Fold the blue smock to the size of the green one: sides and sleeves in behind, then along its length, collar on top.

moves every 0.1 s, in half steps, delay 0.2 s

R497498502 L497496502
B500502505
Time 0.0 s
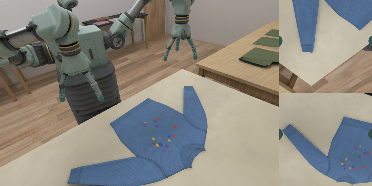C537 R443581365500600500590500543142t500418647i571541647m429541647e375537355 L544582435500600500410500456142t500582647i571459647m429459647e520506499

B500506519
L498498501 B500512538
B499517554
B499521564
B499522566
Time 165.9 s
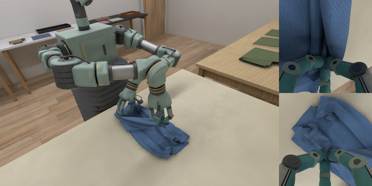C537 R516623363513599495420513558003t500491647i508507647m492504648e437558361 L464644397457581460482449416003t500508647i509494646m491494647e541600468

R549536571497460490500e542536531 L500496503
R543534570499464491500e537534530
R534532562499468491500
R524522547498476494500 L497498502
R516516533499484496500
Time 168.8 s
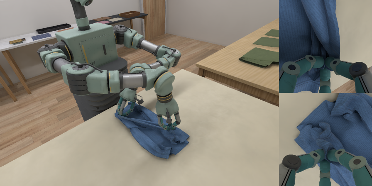C537 R523634362515599492418517554003t500491647i508507647m492504648e444567365 L465644397457581460482449416003t500508647i509494646m491494647e541600469

R478548456499520506500
R486542473e505526506
R492532486
R496520495
hold
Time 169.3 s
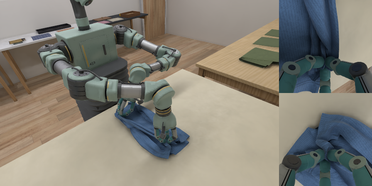C537 R518642352509599490426514566003t500491647i508507647m492504648e443572364 L465644397457581460482449416003t500508647i509494646m491494647e541600469

R498502501t500523485
hold
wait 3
Rt500520487i474483479m527485478 L498498504t500481487i477514482m525515480
Rt500506494i489491490m512494490 L498496504t500495494i491506492m511507491
R500494503t500490498i507502497m494505497 L497496507t500511499i507497499m494497498
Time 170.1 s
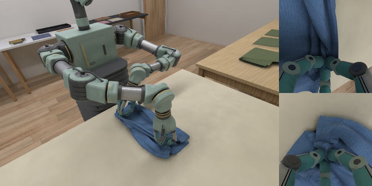C537 R518645351509599490426514566003t500491647i508507647m492504648e443573364 L465644397457581460482449416003t500508647i509494646m491494647e541600469

Rt500485500i514506499m487509499 L499494508t500516500i513492501m487493500
R500492503t500483501i516507500m485510500 L500492510t500517501i515491503m485491501
R500490503t500490502i512505502m488507502 L503490510t500510501i510494502m489493502
R497484502t500497501i505502501m496503501 L504486512t500503501i504498501m496497501
R495478504t500501500i500500501 L505480514502500499500t500499500
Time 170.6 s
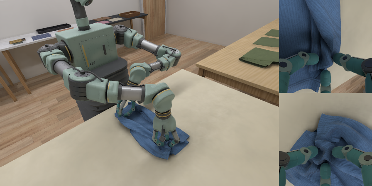C537 R518644351509599490426514566032t500475646i520512646m480511646e443573364 L465643398456581461482449416031t500525646i520488646m480489646e541599469

R495468504m501499500 L508470519502500496500t500497499i496502499m503502499
R492460503m501499500 L511462522t500499500i499500500m501501500
R491454504 L513458525504500495500
R488452504 L516456526505498496500
R485454503501500502500 L520456528511490495500
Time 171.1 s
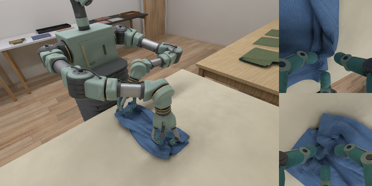C537 R518640351509599490426514566034t500475647i522513647m478513647e443571364 L467639401458582461481450415032t500525646i521488646m479488646e543595470

R478458504502502503500 L527460530515482494500
R467460502504502502500 L532462534521476492500
R454462498504502502500 L540464538524472492500
R438464496505502504500 L548462539526470491500
R427464494e442466463 L556464544526470491500
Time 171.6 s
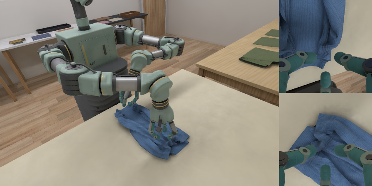C537 R514632352508599491426512566034t500475646i522512647m478512647e440565362 L472632407464586465487458410033t500525647i521488647m479488647e546585472

R413464491505502504500 L564464548526470491500
R401464490505502504500 L571464550526470491500
R392466487505502504500 L579466554526470491500
R382466486504502505500 L585466557526470491500
R373468485504502505500 L590468561526470491500
